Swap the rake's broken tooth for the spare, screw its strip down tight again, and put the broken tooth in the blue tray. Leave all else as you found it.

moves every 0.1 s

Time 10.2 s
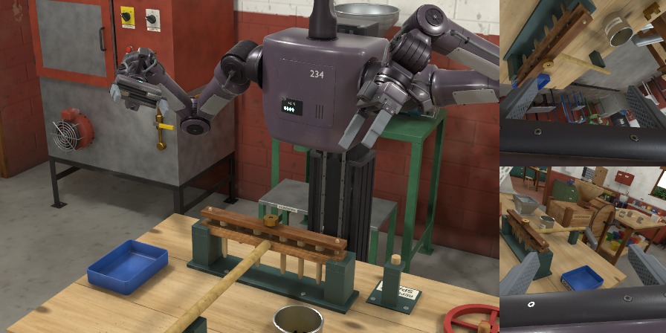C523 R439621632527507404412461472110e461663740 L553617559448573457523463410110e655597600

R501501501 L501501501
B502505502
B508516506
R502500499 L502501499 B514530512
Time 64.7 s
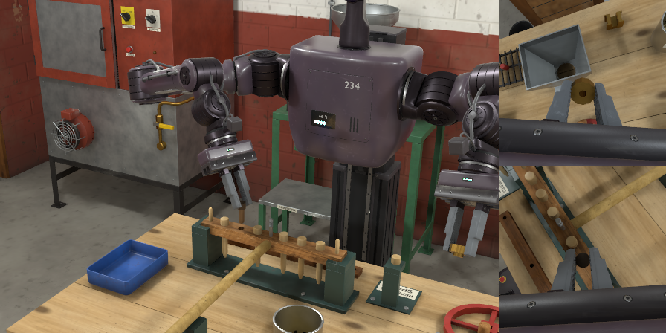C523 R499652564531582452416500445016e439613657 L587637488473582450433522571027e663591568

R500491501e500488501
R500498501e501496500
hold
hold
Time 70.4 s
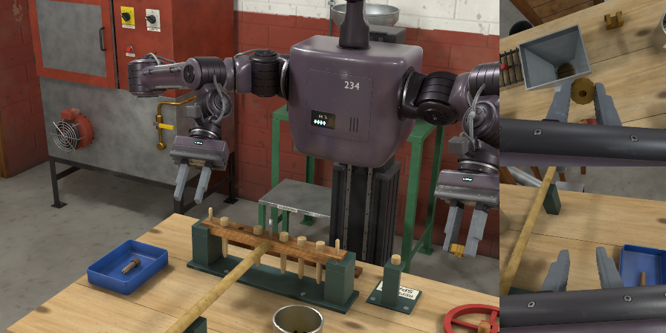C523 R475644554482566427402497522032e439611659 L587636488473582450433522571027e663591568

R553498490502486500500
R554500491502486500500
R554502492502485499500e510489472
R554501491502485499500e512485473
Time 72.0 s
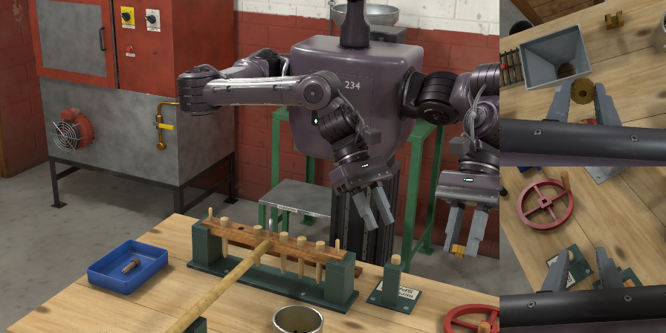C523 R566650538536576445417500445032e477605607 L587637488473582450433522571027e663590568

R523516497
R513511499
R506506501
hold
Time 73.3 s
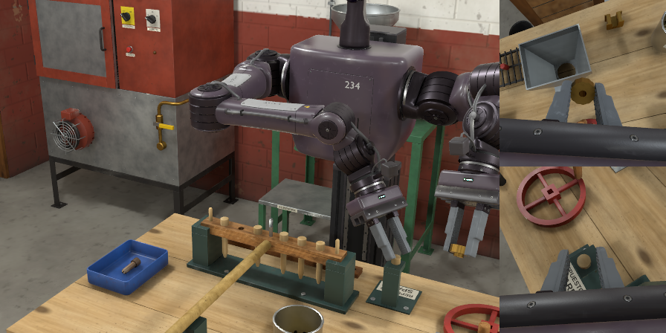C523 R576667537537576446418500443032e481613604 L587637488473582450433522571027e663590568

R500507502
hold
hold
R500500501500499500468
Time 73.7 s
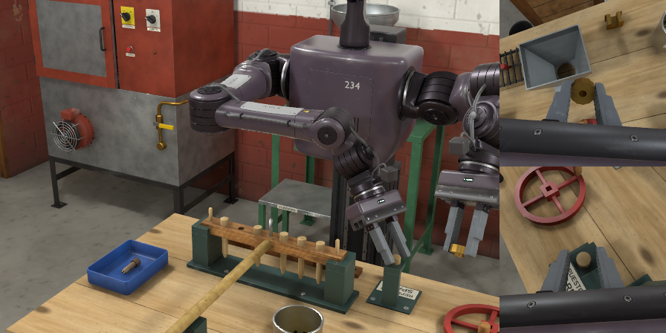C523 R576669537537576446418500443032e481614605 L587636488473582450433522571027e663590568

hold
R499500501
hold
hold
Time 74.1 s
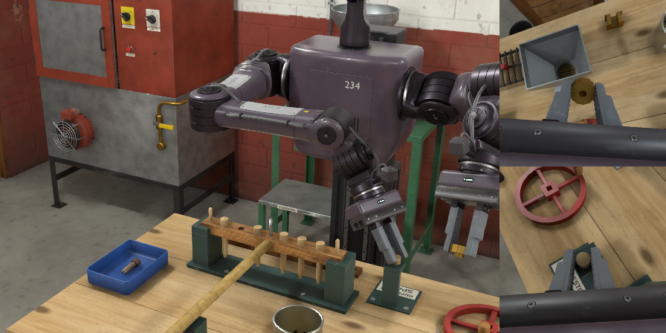C523 R576669537538576447418500443019e481614605 L587637488473582450433522571027e663590568

hold
R500499501
R500493501
R500485502
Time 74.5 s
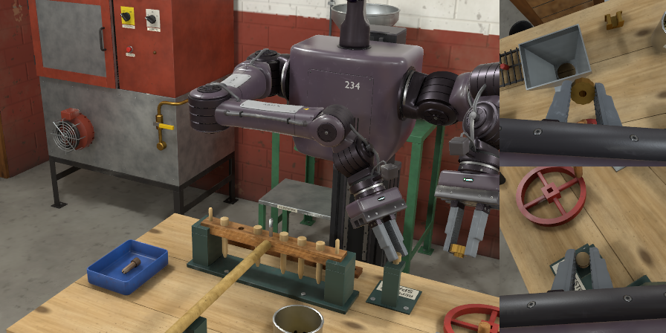C523 R576667537538576447418500443016e481613605 L587637488473582450433522571027e663590568

R500476502
R500468501
R499464502
R499465502
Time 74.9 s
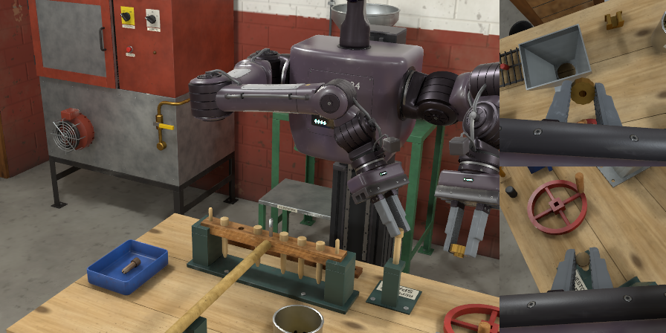C523 R576652538538576447418500443016e482606604 L587637488473582450433522571027e663590568

R500473501
R500482501
R499491501
hold
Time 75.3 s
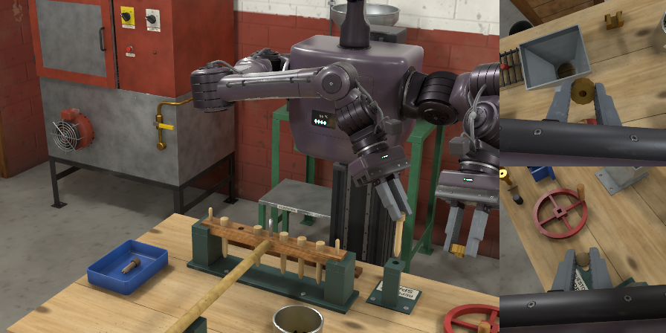C523 R576645538538576447418500443016e483602604 L587637488473582450433522571027e663590568

hold
R500489501
R498477502
R489467506
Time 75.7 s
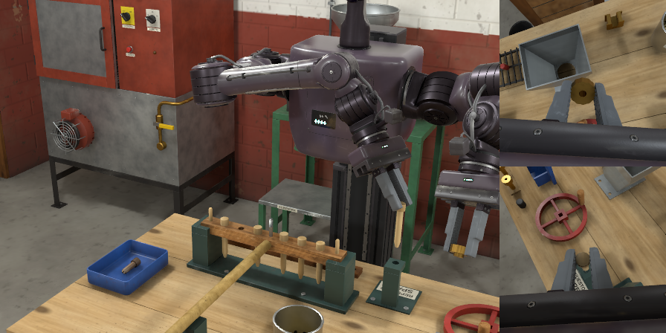C523 R575638538538576447418500442016e483599605 L587637488473582450433522571027e663590568

R478465509
R464476514500501500500
R454492517e464499522
R450500518e457497531
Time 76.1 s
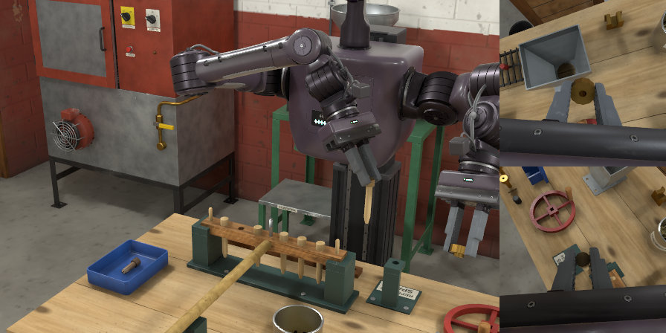C523 R558630544537575446418500443016e471595612 L587637488473582450433522571027e663591568

R450502519e459499534
R450502520e462506535
R450502519
R449502518
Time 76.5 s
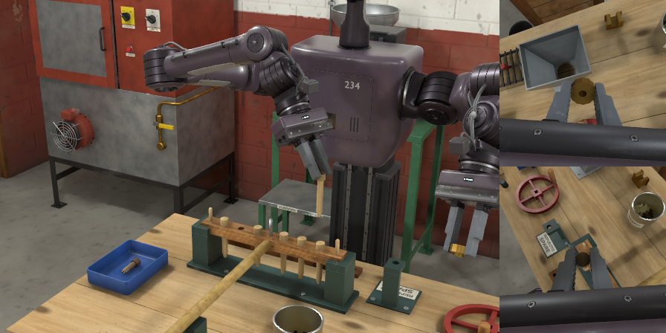C523 R538630551537575446418500443016e454597628 L587636488473582450433522571027e663590568

R450502519500501500500
R450501519
R450502519
R450503519
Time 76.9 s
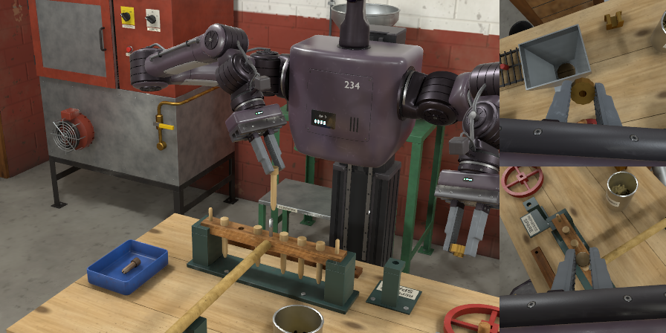C523 R516630559537575445417500444016e443602647 L587636488473582450433522571027e663591568

R453506518
R465516513
R479528508
R491527504
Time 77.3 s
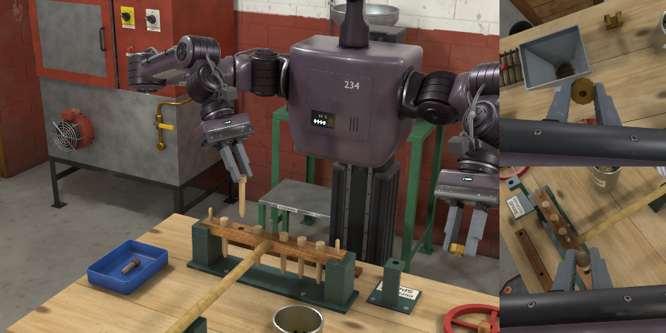C523 R499639564537575446417500444016e438608662 L587636488473582450433522571027e663590568

R498519502
R500510501
hold
hold
hold
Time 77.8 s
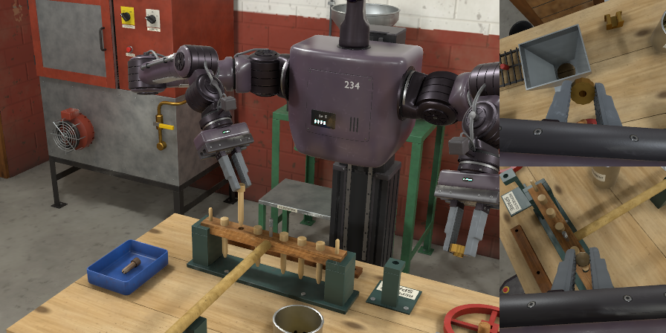C523 R499642564537575446417500444016e438610664 L587636488473582450433522571027e663590568

R500505501500501500500
R500511501
R500516501
R500520502e499503504
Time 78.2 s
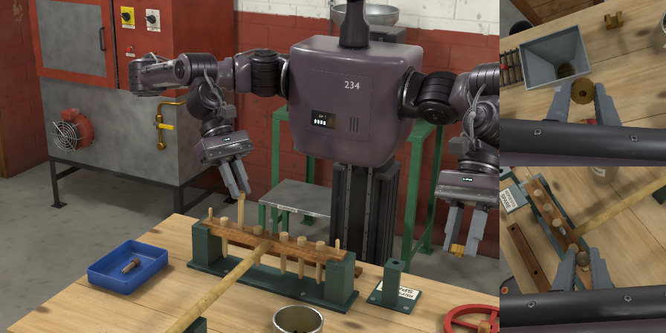C523 R499647564536576445417500445016e438611664 L587636488473582450433522571027e663590568

R500525501
R500530502
R501530502
R501526501
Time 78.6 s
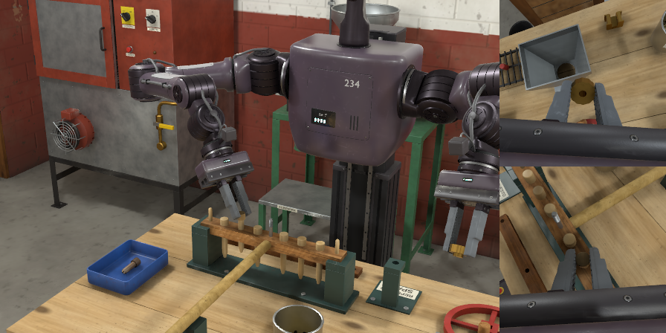C523 R499660564536575445417500445016e438615667 L587637488473582450433522571027e663590568

R500519501
R500512501
hold
R500502501
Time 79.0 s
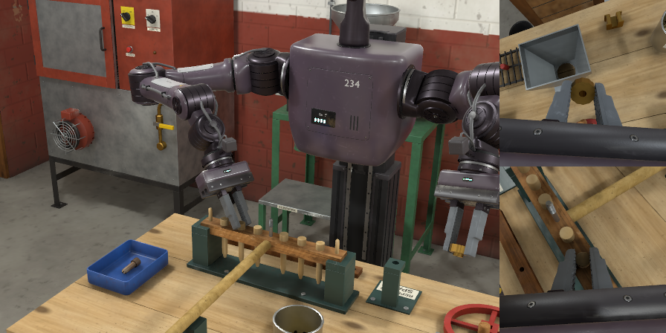C523 R499664564536575445417500445016e438617667 L587636488473582450433522571027e663590568

hold
hold
R500501501500500500517
hold
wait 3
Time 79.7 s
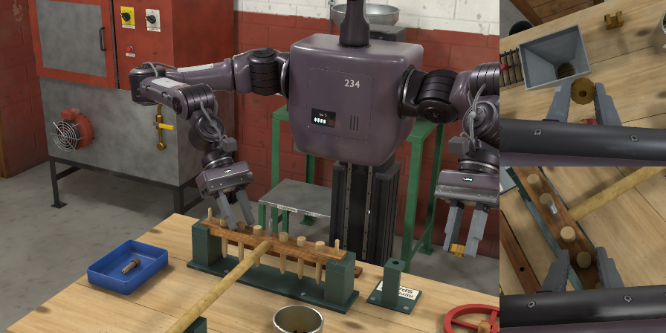C523 R499664564536575445417500445033e438617667 L587636488473582450433522571027e663590568

hold
R500495501
R500486501
R504475503500498501515
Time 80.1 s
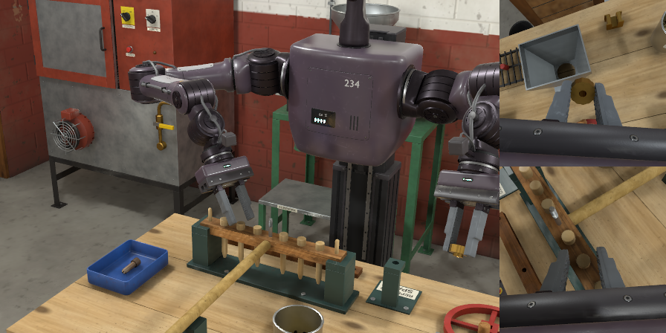C523 R499661564536575445417500445033e438616667 L587637488473582450433522571027e663590568

R512467507501495501500
R521472512500491500500
R530486517500486500500
R535496520501483500500
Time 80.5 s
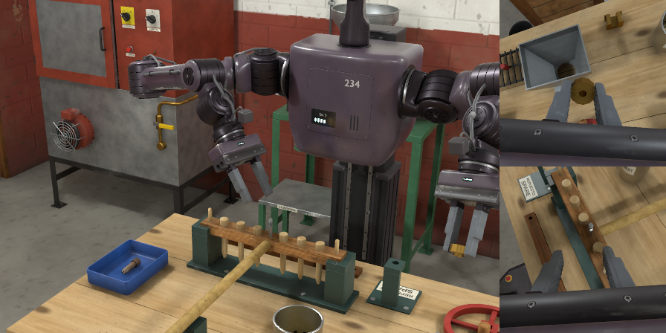C523 R510650570544576453427500431048e438612664 L587636488473582450433522571027e663590568

R536500520501482500500
R536506521500482500500
R535514521500483500500
R528526517500487500500
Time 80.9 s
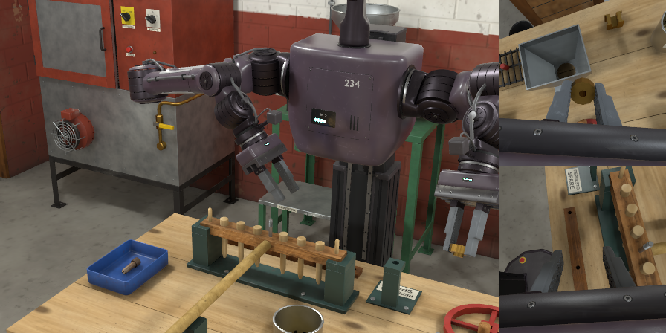C523 R525654579555577466447500415048e439614658 L587636488473582450433522571027e663590568

R517539510500492500500e502513495
R507545506500496500500
R502542503
R500534502
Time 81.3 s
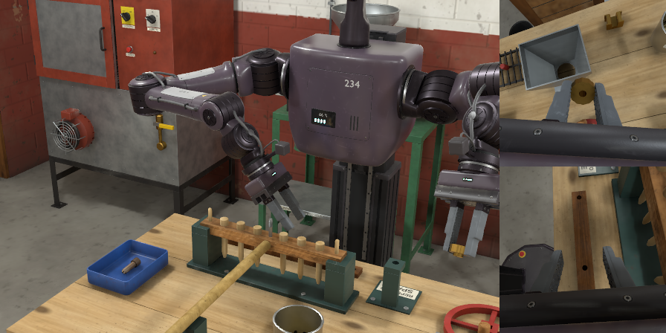C523 R528673581556577469452500412048e440621657 L587636488473582450433522571027e663590568

R500523501500500500500
R500513501
R500505501
hold
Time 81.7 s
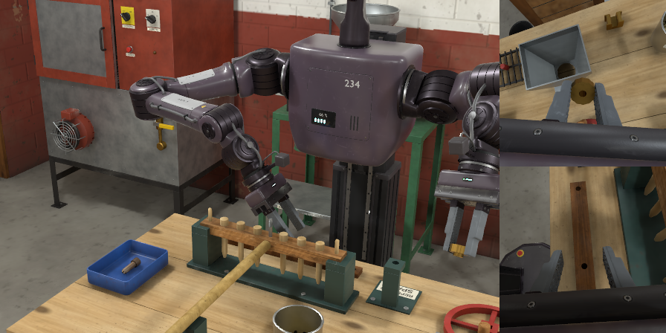C523 R528677581556577469452500412048e440624658 L587636488473582450433522571027e663590568

hold
R500511501
R500522502
R501527502
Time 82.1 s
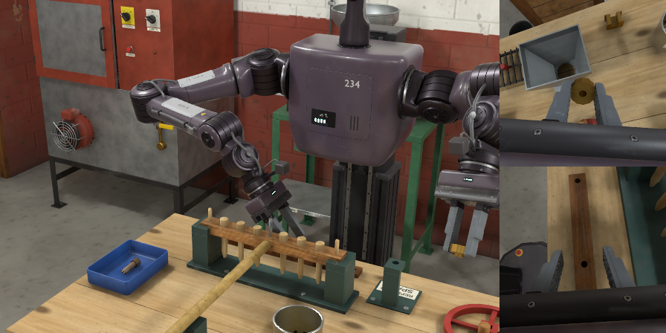C523 R528682581556577469452500412048e441626658 L587636488473582450433522571027e663590568

R500526502
R500520502
R500513501
R500507501
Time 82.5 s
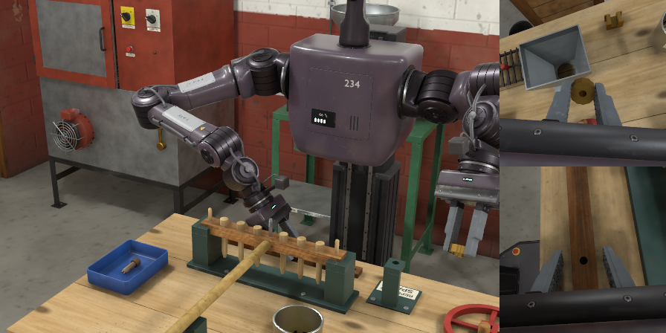C523 R529691581556577469452500412048e442629659 L587636488473582450433522571027e663590568

hold
hold
R500501501500500500460
R500501501500500500460
R500501501500500500460
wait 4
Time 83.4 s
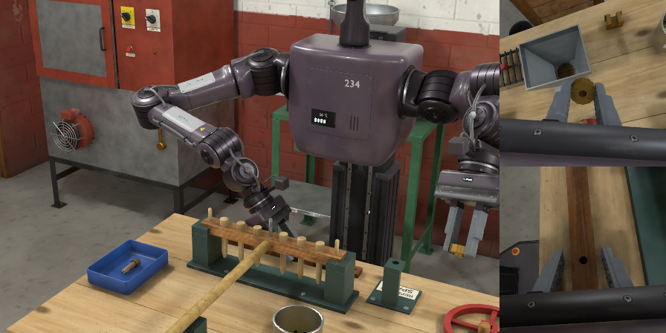C523 R528691581556577469452500412038e442630659 L587636488473582450433522571027e663590568

R500501501500500500461
hold
hold
R501499501
R501492501
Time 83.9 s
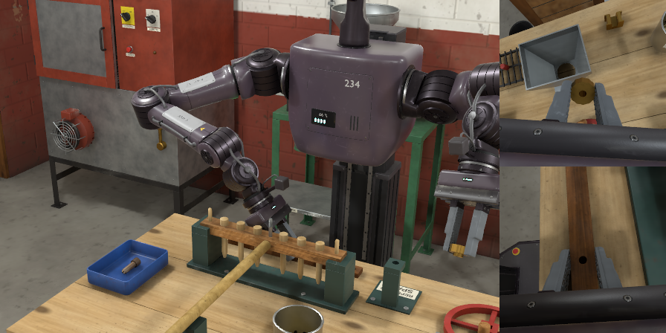C523 R529691581556577469452500412029e442629659 L587636488473582450433522571027e663590568

R500484501
R500483501
R500486501
R500493501
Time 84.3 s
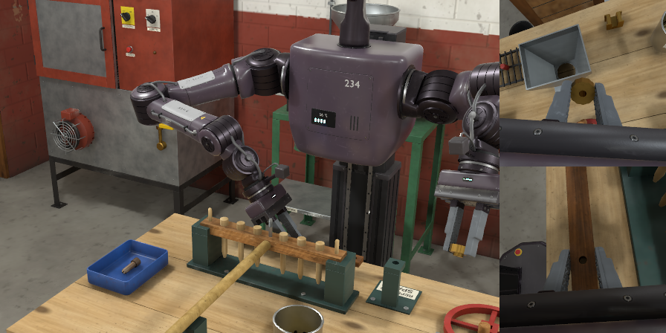C523 R528684581556577469452500412029e441627658 L587636488473582450433522571027e663590568

hold
hold
R500490501
R500478501
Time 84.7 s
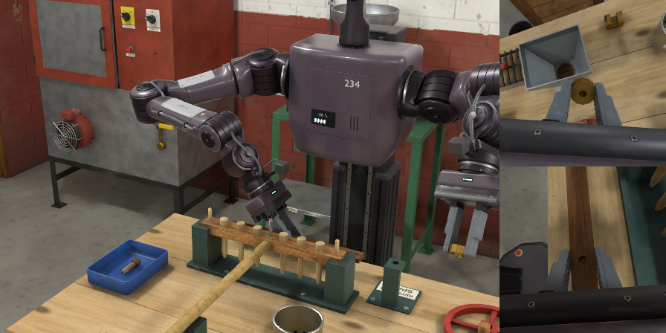C523 R528681581556577469452500412029e441626658 L587636488473582450433522571027e663590568

R500466501
R500457500e498478494
R500452500
R499452498
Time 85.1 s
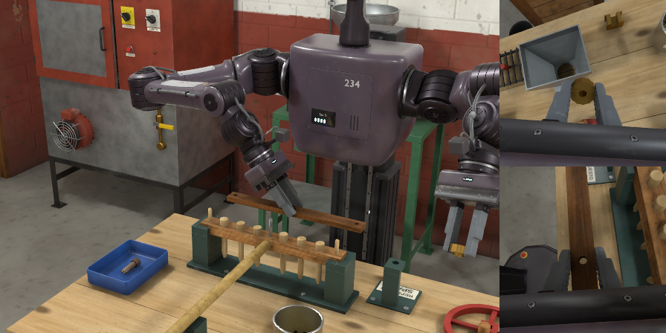C523 R528661581556577469452500412029e440617657 L587636488473582450433522571027e663590568

R494458489
R487467476
R481481466
R478495461
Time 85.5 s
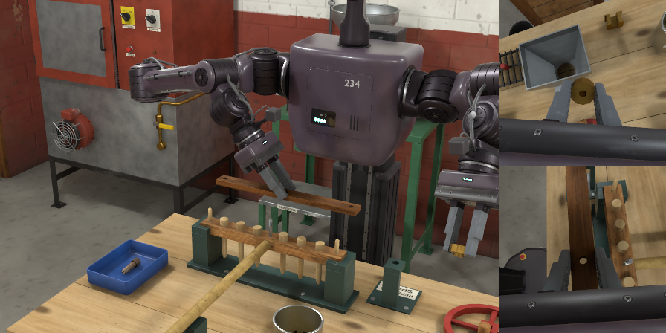C523 R522649569557577470452500412029e441611651 L587636488473582449433522571027e663590568

R479503463
R482506469
R489509481
R495511493
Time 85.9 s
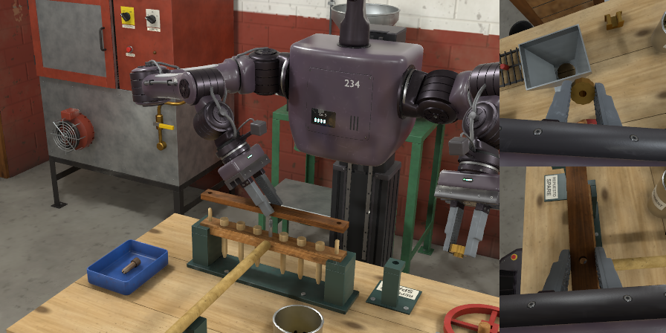C523 R515652557557577470452500412029e443611644 L587637488473582450433522571027e663590568

R499508499
hold
hold
hold
R499503501
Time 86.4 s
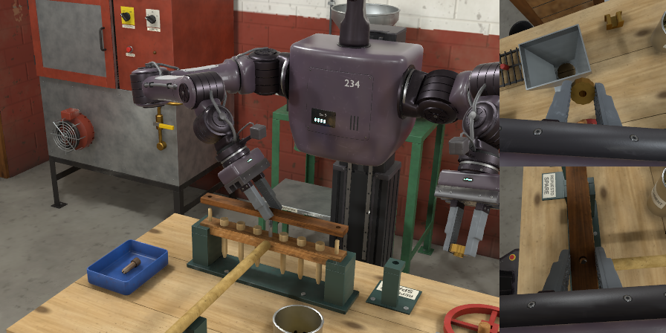C523 R515653556556577469452500412029e443612644 L587636488473582450433522571027e663590568

R499506501
R500508501
R500510502
R500510502
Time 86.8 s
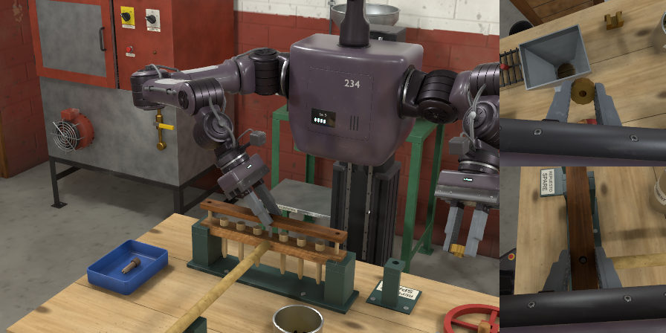C523 R515657557556577469452500412029e443613644 L587636488473582450433522571027e663590568

R500510501
R500510501
R501509501
R500505501
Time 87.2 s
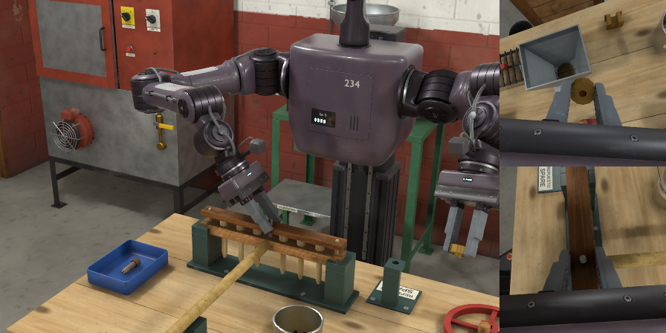C523 R515661556556577469452500412029e443615644 L587636488473582450433522571027e663590568

hold
hold
hold
R500501501500500500519
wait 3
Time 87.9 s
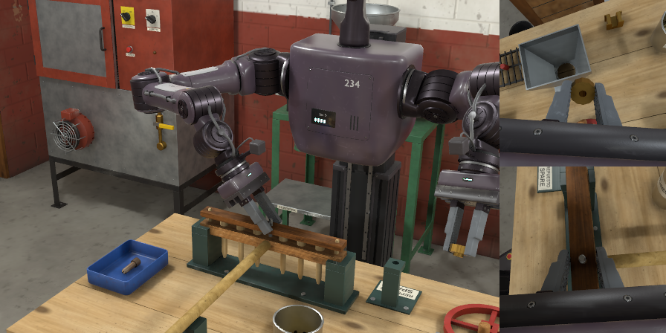C523 R515661556556577469452500412032e443615644 L587636488473582450433522571027e663590568

hold
hold
R499495502
R497486504
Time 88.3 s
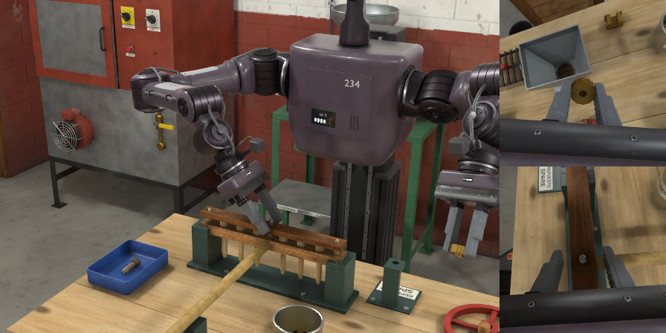C523 R515659557556577469452500412048e443615644 L587637488473582450433522571027e663590568

R490478507500501500500 L496500506501500499500
R480471510500503499500 L488501513502500499500
R469473513499506499500 L477501522504500498500
R461483517498510499500e490493539 L468502531507500496500
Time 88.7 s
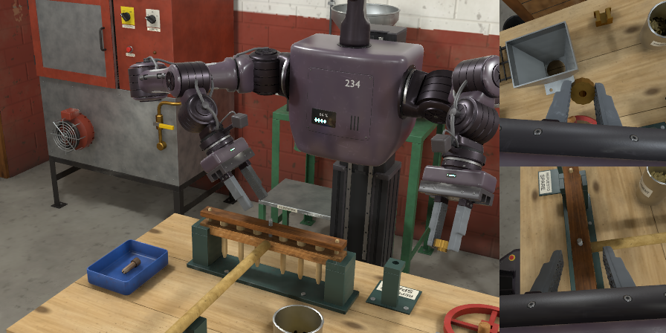C523 R507649560555576466448500415048e441611652 L582637493474584453434520572027e660587566

R456491519499512498500 L463502536508500495500
R455494519499512498500 L462503537508500496500e468475489
R455496518498512499500 L462503537508500496500e466476491
R455495518498512499500 L463503537508500496500e463479491
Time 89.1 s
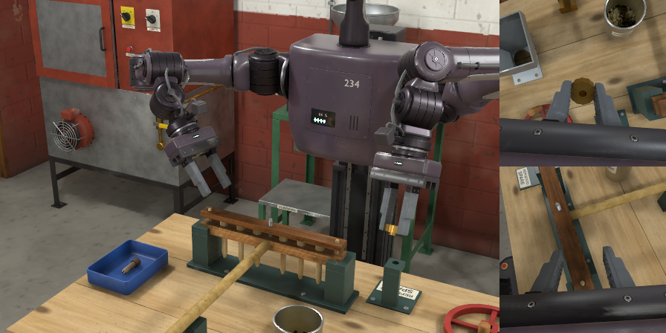C523 R484645569548574453431499428048e438610672 L563638511482592465435516574027e646576561

R455495518499512498500 L462503538509501496500e460477494
R455495518499512498500 L461502538509501496500e458475498
R458496517499512499500 L462502537508500496500e457479500
R464496516499510499500 L463502537508500496500e456480504
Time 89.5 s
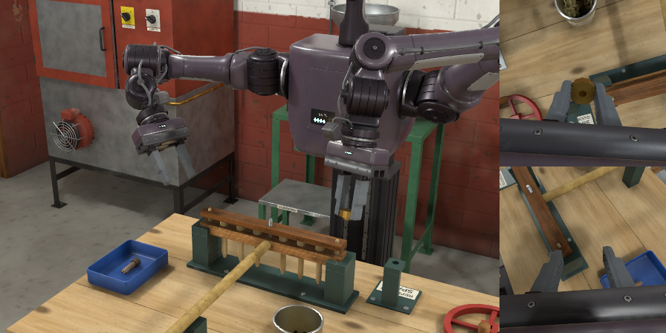C523 R464643577541572443419500442048e439610688 L545639527488597477436510576027e628566560

R472497512499508499500 L463503537508500496500e455483505
R481498508499506500500 L462502537508500496500e455490503
R490499505500503500500 L463503537508500496500e455491506
R497500502 L463503537508500496500e456491511
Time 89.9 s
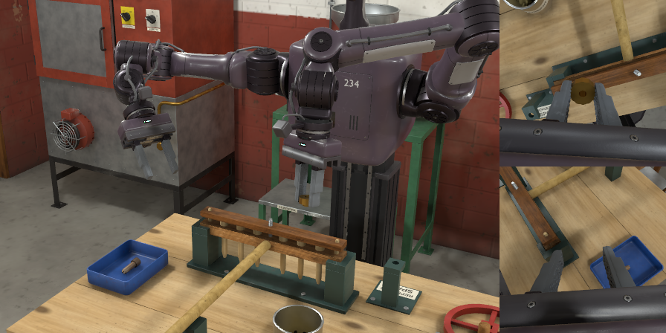C523 R457642580537571440415500447048e441609694 L530640542494599488436506577027e607560562

L465502535508500497500e458496511
L469502531507500497500e462501509
L476501525506500498500e470503507
L484501517504500499500
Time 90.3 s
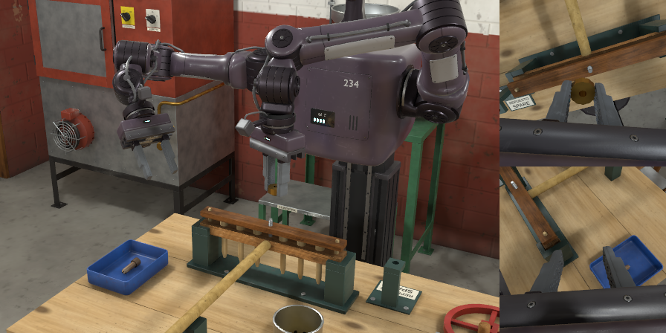C523 R456642580537571440415500448048e441609694 L515641556500600499437501577027e591559567

L492501509502500499500
L498500504
hold
hold
hold
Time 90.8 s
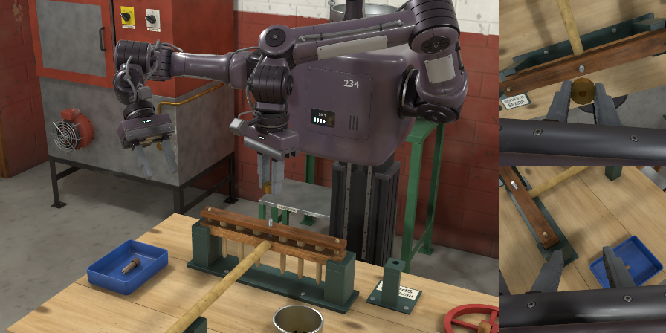C523 R457642580537571440415500447048e441609694 L513641558501600500436500577027e588560568

hold
hold
R502500500 L503501499
hold
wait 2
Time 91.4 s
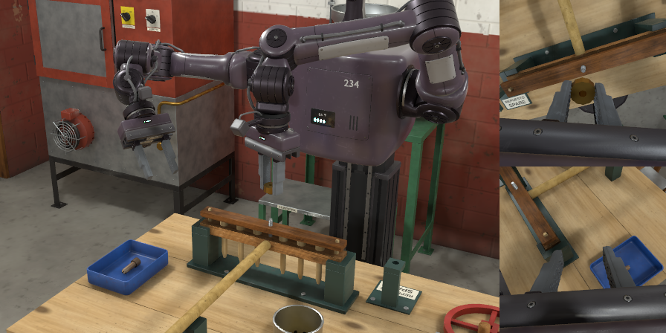C523 R457642579537571440415500447048e441609694 L514641557501600500436500577027e588560568

L501509501
L501518501
R502501500 L501525501
L501527501500501501500
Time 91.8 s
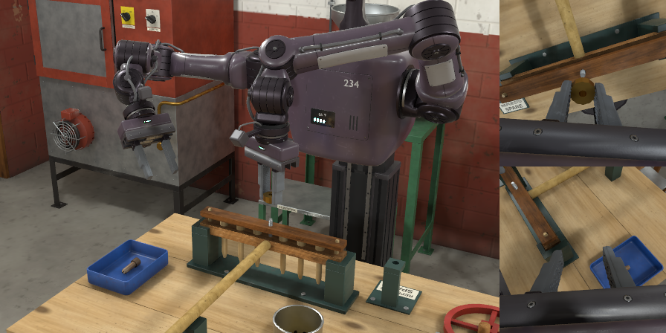C523 R457642579537571440415500447048e441609694 L514648557501600500437500577027e587563565

L501522501
L501514500
L502507500
hold
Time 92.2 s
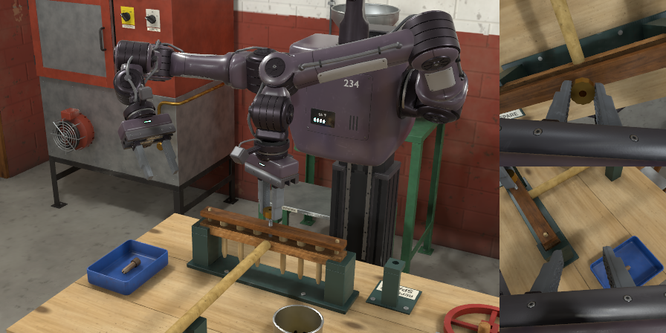C523 R457642579537571440415500447048e441609694 L514655557500600500437500578027e587566562

hold
L501500501
hold
hold
L501500501
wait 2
L501501500
L501503500
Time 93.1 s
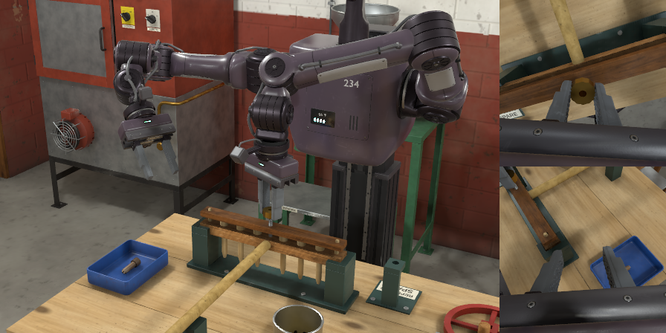C523 R457642579537571440415500447048e441609694 L513655557500600500437500578027e587566562

L501504500
L502505501e498499501
L502506501
L501507501
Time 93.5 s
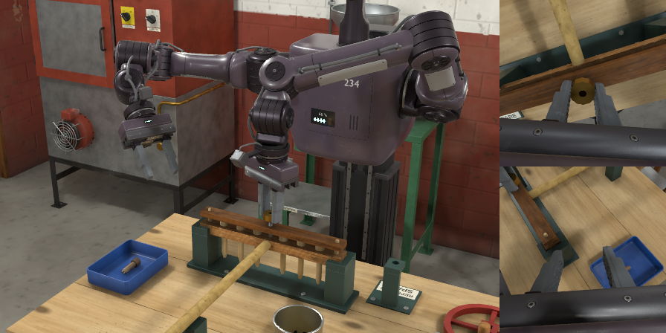C523 R457642579537571440415500447048e441609694 L514657558500600500437500578027e587566562

L501505500
L501503500
L501502500
hold
hold
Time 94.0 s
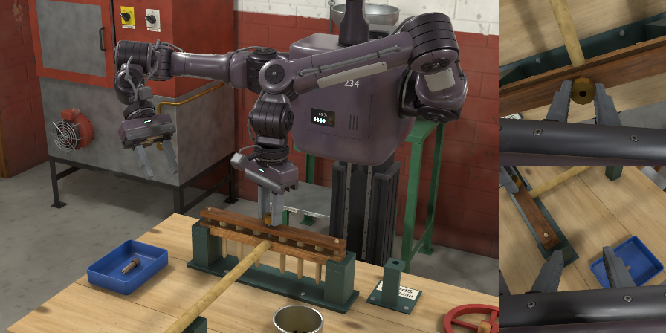C523 R457642580537571440415500447048e441609694 L513658557500600500437500578027e586567562

L501501500500523500500
L501502500500546500500e498490509
L501502501500554500500
L501502501500555500500
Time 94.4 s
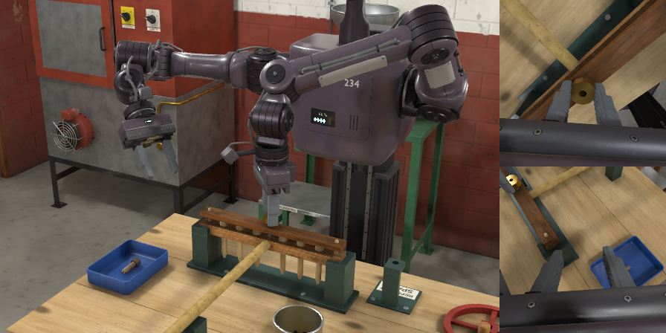C523 R457642580537571440415500447048e441609694 L513658557500600500487500599027e586564565

L501501501500555500500e497488513
L501501501500555500500
L501501501500555500500e496488515
L501501501500554500500
